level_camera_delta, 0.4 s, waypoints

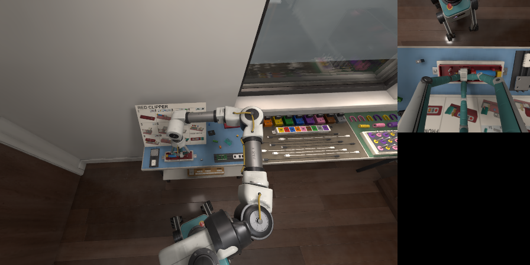R -114 966 402, 1 100 1, -89 0 45, 13, tips 0 -15 199, 13 8 199, -8 5 198. Base. Head -22 60. Camera 1011, 0 87 49, 100 0 0

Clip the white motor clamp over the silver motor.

R500500500t500499500i501500500m499500500 B500500500
